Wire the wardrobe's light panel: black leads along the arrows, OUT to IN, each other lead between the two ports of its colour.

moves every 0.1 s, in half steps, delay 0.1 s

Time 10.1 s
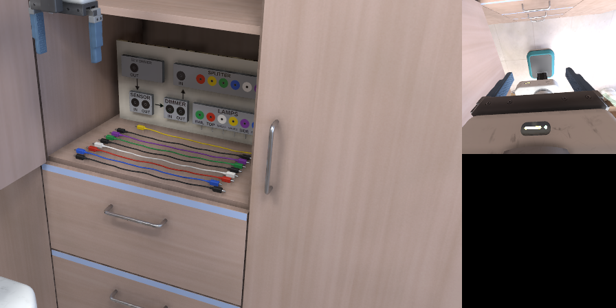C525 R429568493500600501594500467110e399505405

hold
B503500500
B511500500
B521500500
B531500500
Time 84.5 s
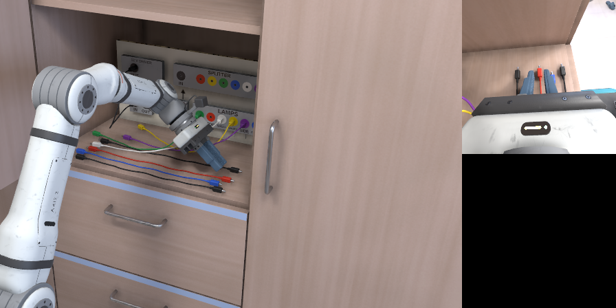C525 R501652554570567475466501406020e429586486

R505508496
R512518494
R515526493
R513530495
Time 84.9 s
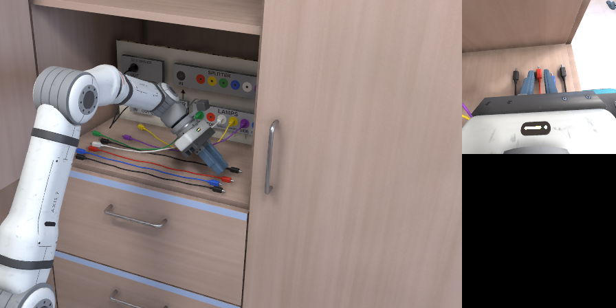C525 R502654554570567475466501406020e430586486

R509526497
R507516497
R503508499
hold
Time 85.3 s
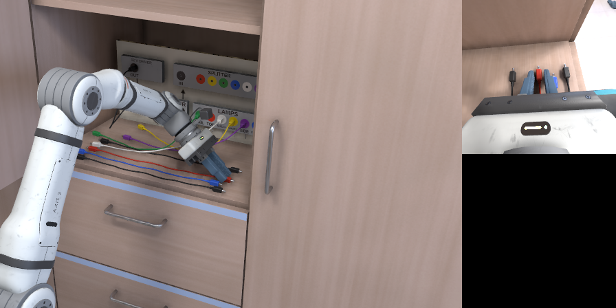C525 R505659553570567475466501406020e431587487

R500500500
R500498500500500500480
hold
hold
hold
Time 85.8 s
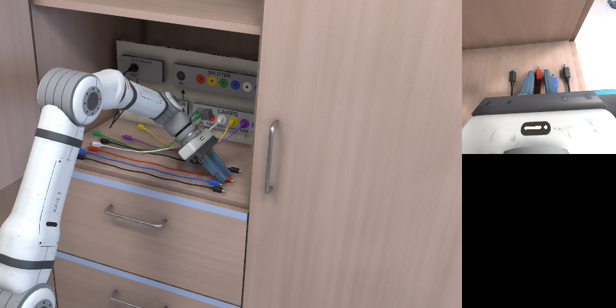C525 R505659553570567475466501406020e431587487

hold
hold
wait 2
R499486502500498500500
R497472505500494500500
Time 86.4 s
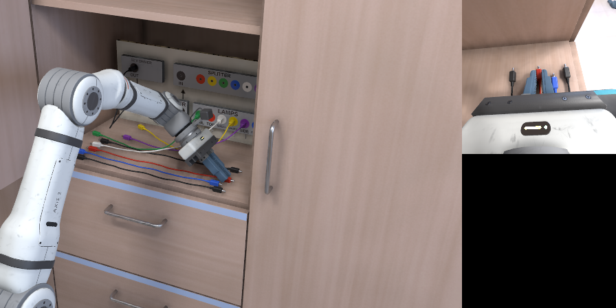C525 R505659553570567475466501406011e431587487

R492462519500484500500
R487460533500472500500
R483464542500464500500
R481470545500462500500
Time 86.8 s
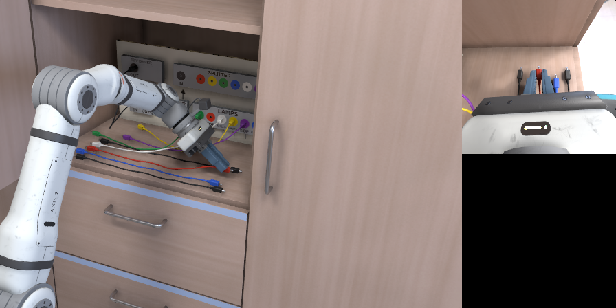C525 R503652557573567483477501403011e429585484

R481476548500460500500
R481480548501460498500
R481480545503460499500
R480482547502460501500
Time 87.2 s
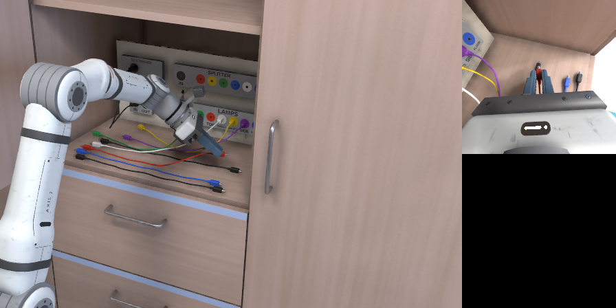C525 R499647566575566505506501400011e426582480

R481482548500458500500
R481482548500458500500
R481484545500460500500
R480484547502460501500
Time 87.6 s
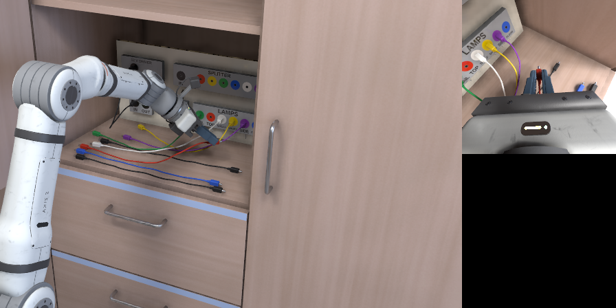C525 R495643576570566527535501406011e424581476

R480484547502460501500
R480486547500460500500
R481490548500460500500
R484494547500460500500
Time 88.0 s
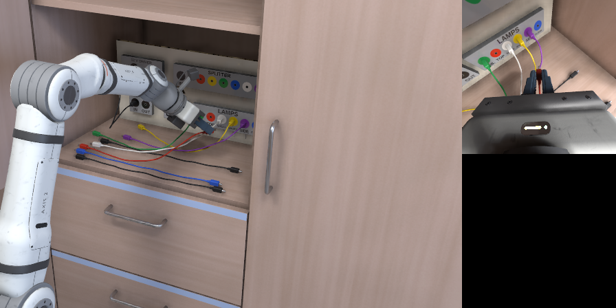C525 R490640586559566546561501421011e425580475

R487498547500460500500
R487504547500460500500
R489512548500460500500
R493514549500460500500
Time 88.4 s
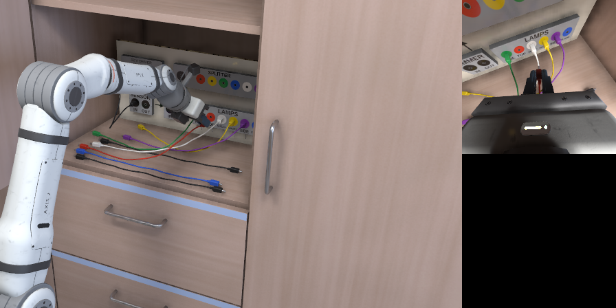C525 R487640596544566561581500441011e427581477

R498514552500464500500
R502512553502472501500
R506508543500484500500
R506502531
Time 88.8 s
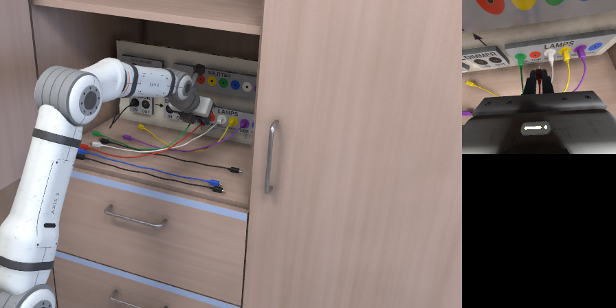C525 R486642607527566570593501463011e432586484

R503500517500498500500
hold
hold
hold
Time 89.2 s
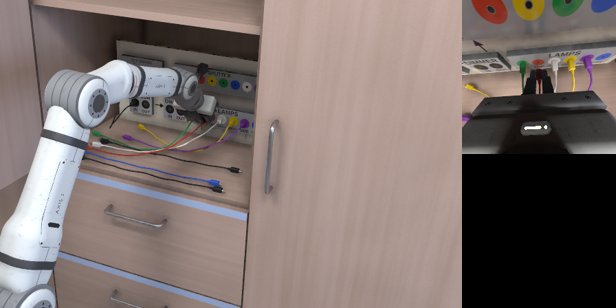C525 R487643612525567570594501466011e434588488

R501498506
R503498509501500498500
R504500515
R506502516
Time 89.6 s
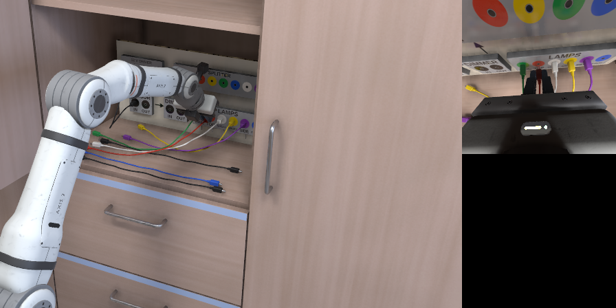C525 R488643613525566570594500466011e434588488

R506502516
R506500516
R504500515
R505502513503500499500
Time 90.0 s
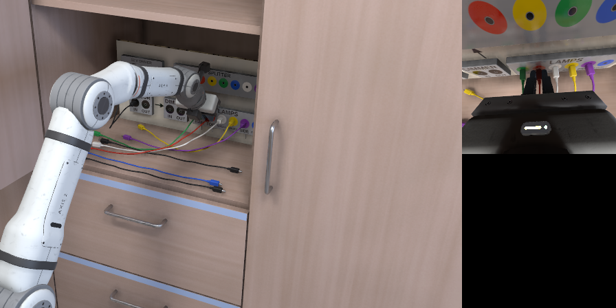C525 R489643616525566570594500466011e435590491

hold
hold
R501500506501500498500
R498498499
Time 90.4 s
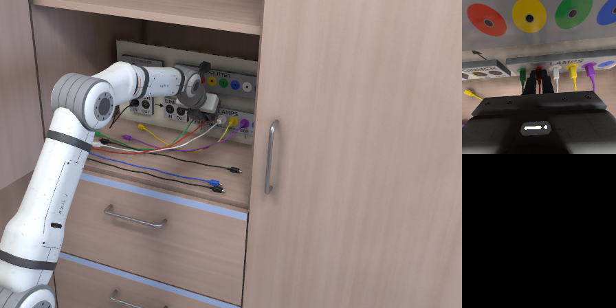C525 R489643616525566570594500466011e436591492

hold
hold
R499498497500500500510
R499498497500500500509
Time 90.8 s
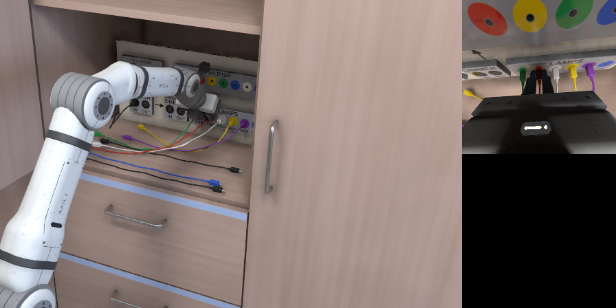C525 R489643616526566571594500466011e435590491

hold
hold
R500500500
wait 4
R498494496
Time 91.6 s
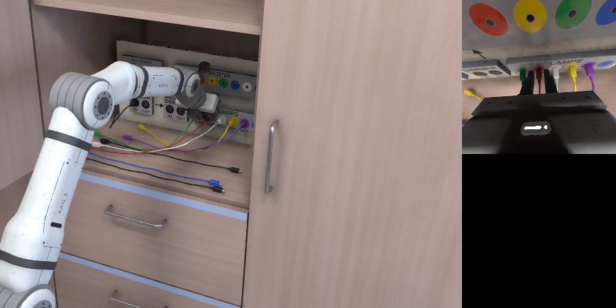C525 R489643616526566571594500466020e435590491

R497488493
R495478487
R493474478500502500500
R494474469500508500500
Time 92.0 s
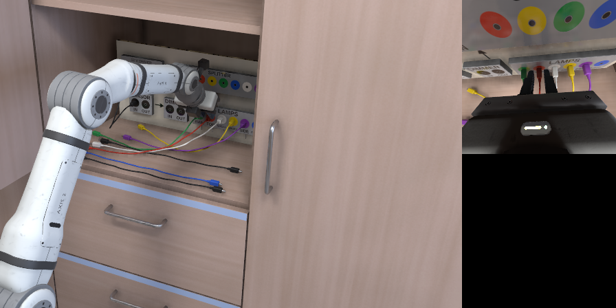C525 R488640614526566571594500466020e435589489

R496482463500516500500
R499496456500526500500
R504506449500534500500
R506512446500538500500
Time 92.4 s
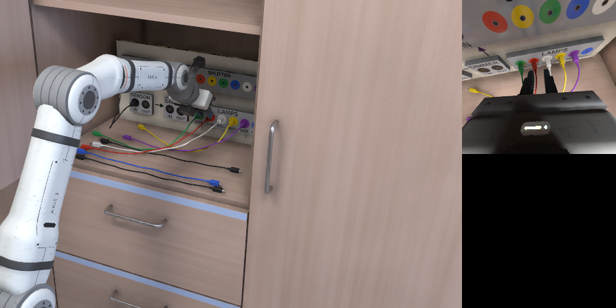C525 R487637605535566566588500453020e431585483

R506514446499540502500
R504514445499542502500
R506512446500542500500
R506512446500540500500
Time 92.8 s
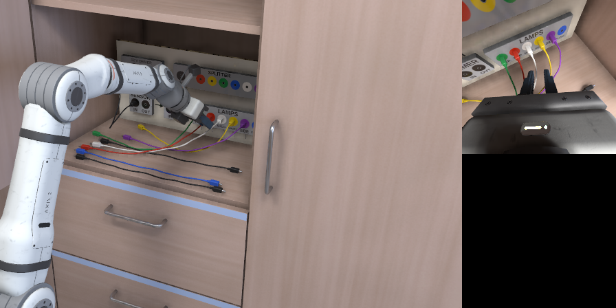C525 R489640594553566553571501429020e426582478

R506514446500540500500
R505514443500542500500
R504514445500542500500
R504512445500542500500
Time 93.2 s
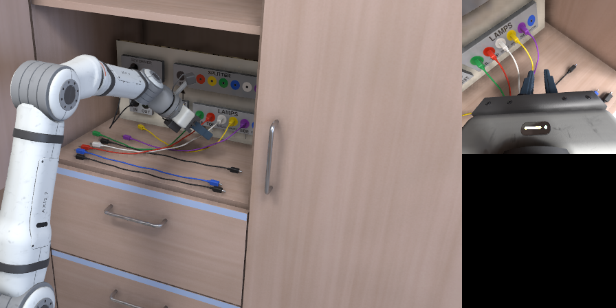C525 R490643582566566536547501412020e424581476

R506514446500540500500
R504514445500540500500
R505514443499540502500
R504514445499540502500
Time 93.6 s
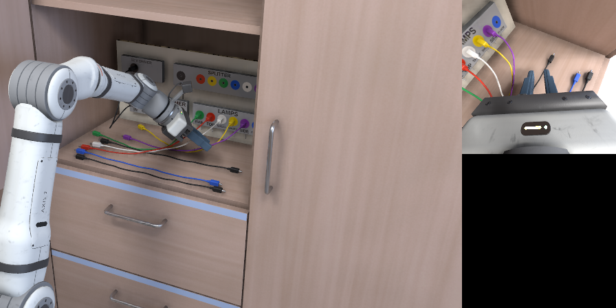C525 R491646570573566515519501402020e423581476

R506516446500540500500
R506516446498542499500
R504514445497540501500
R505512447500538500500
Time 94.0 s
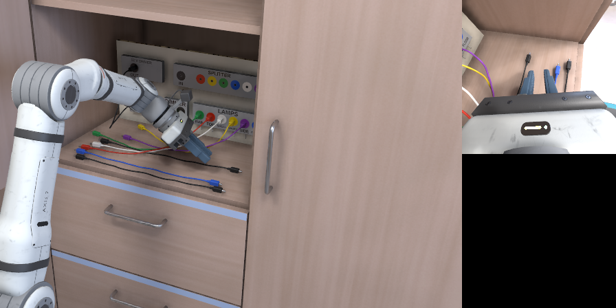C525 R493650559574567493490501401020e423581478

R505510450500536500500
R503510463500528500500
R502506480500516500500
R500502490500508500500
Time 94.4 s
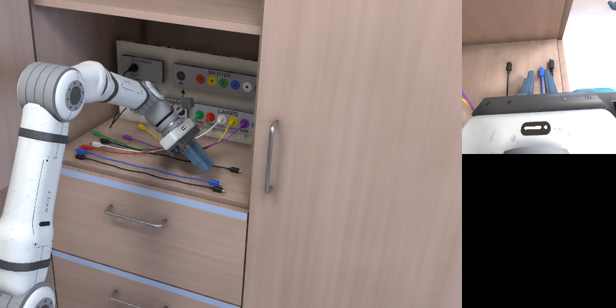C525 R494652550571567478469501405020e425582480

hold
R500500500
hold
R501500498
R507508497
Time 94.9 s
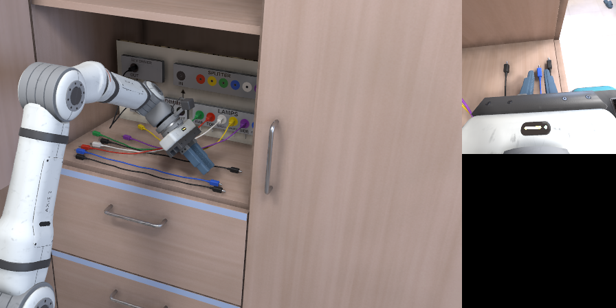C525 R494652549570567475465501406020e425583480

R511518495
R515528493
R515530493
R512524496
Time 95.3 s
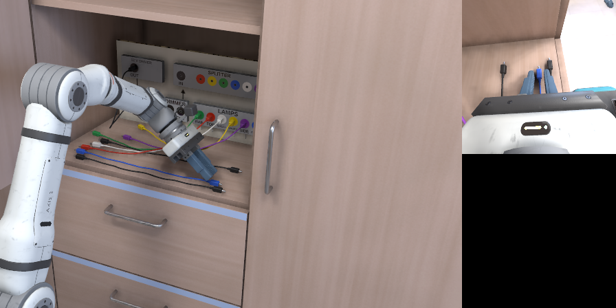C525 R496656548570567475465501406020e426583481

R507516497
hold
R500502500
hold
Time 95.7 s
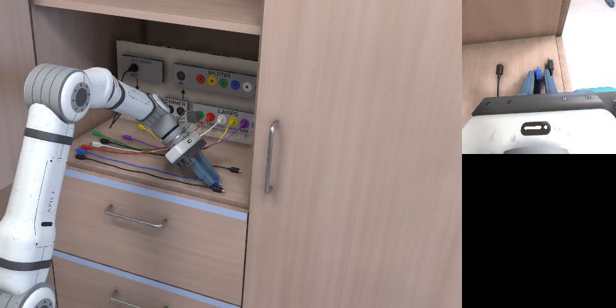C525 R497659547570567475465501406020e427584482

R500500500500500500480
hold
hold
hold
hold
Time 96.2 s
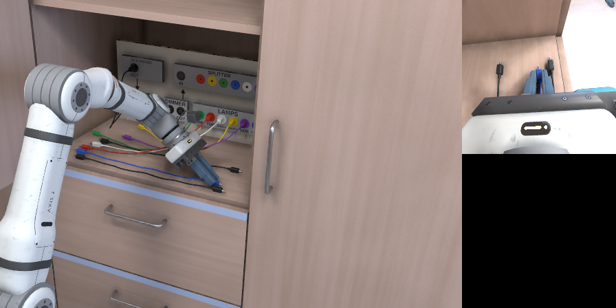C525 R497659547570567475465501406011e427584482

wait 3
R500492500
R501484503500496500500
R505474511500490500500
R509468518500482500500
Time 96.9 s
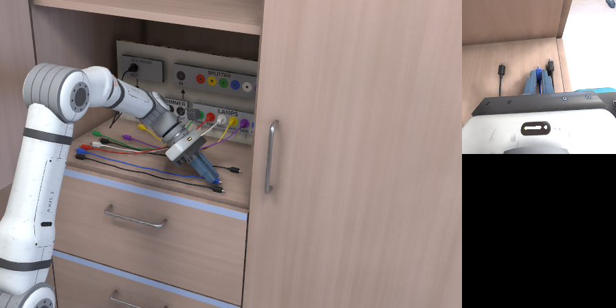C525 R498657548571567476467501405011e427583481

R513466526500474500500
R514468532500466500500
R517474539500462500500
R518478541500460500500
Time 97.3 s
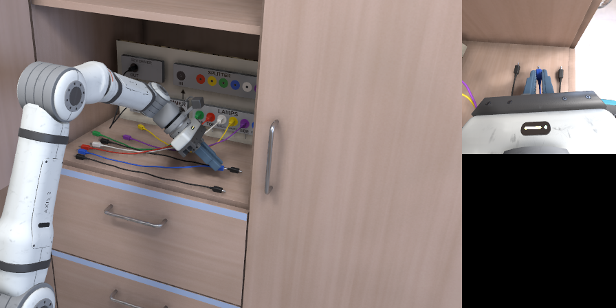C525 R500651554574567491487501401011e426582478

R518482541500460500500
R518482541500460500500
R519484540500460500500
R519484540503460499500
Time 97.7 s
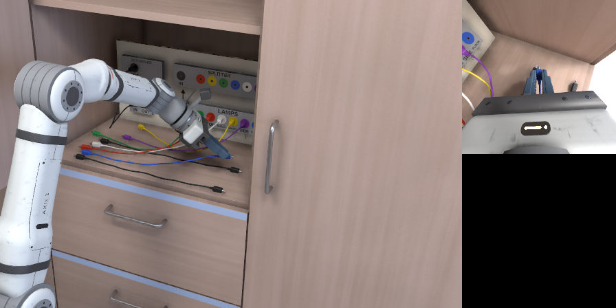C525 R504647563573567512516500401011e426580474

R519486540503460499500
R520486538500460500500
R522488539500460500500
R522490539500460500500
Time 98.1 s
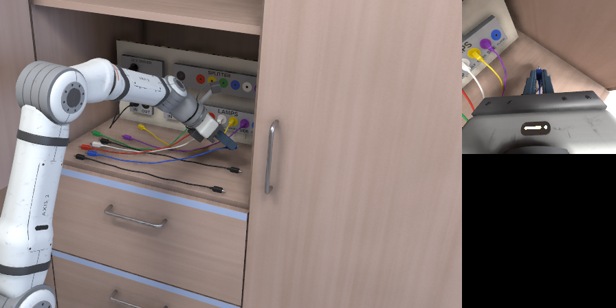C525 R508644571567567533544500410011e428580472

R523492538500458500500
R523492538500458500500
R522492539500460500500
R520498541500460500500
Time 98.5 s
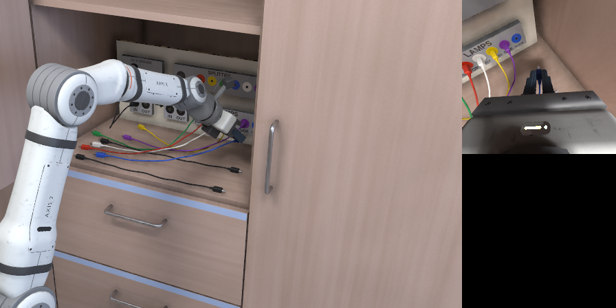C525 R513642579554567551569500427011e432581473

R520502541500460500500
R519502542500460500500
R519502547501462498500
R518504549501466498500
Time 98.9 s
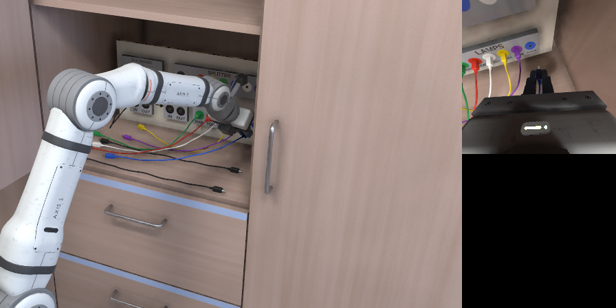C525 R517642589537567564586500450011e439584477

R517504546500472500500
R513504541500480500500
R511502530
R506500519
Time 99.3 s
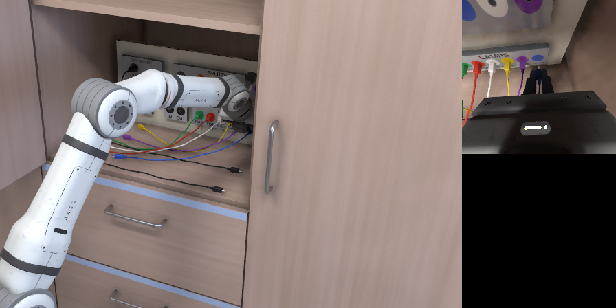C525 R520643598526567570594500466011e447591484

R503498509
R501500503
hold
hold
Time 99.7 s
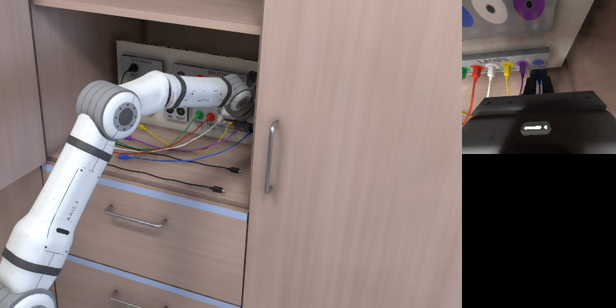C525 R521643600526567570594500466011e449592487

hold
R502500504502498501500
R505500511
R507500515
R505500518
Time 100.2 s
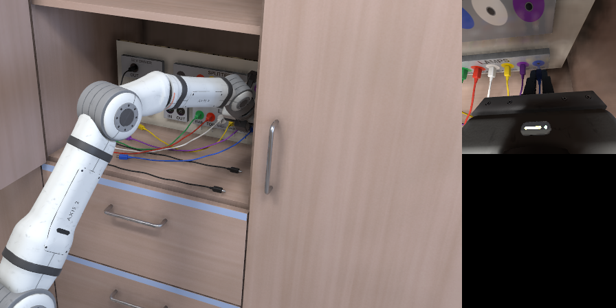C525 R521643601525566571594500467011e449593487

R506500516
R506502516503500499500
R506502516
R505502513
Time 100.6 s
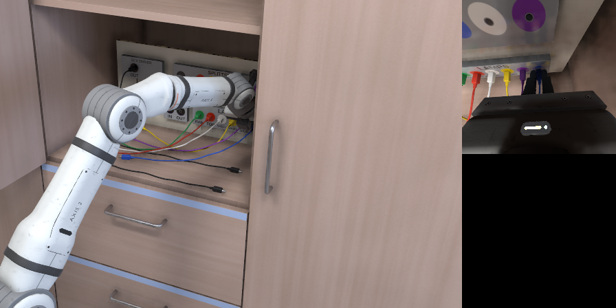C525 R522643604525566571594500467011e451595490

hold
hold
R503500507501500498500
R500500500
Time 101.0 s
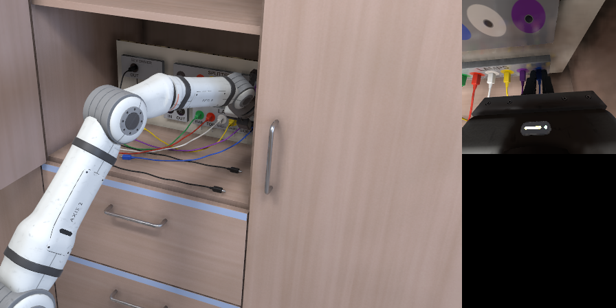C525 R522643604524566571594501467011e451596490

R499498497
R499498497500500500500
hold
hold
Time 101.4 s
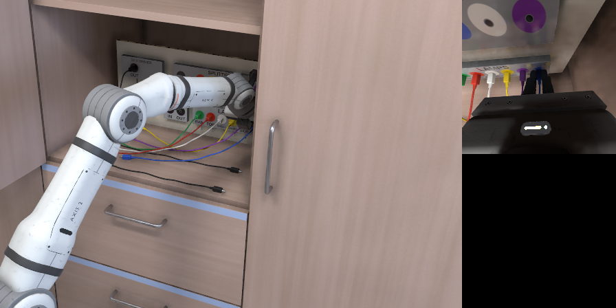C525 R522643604525566571594500467011e451595490

R499498497500500500510
R499498497500500500509
hold
R500500500
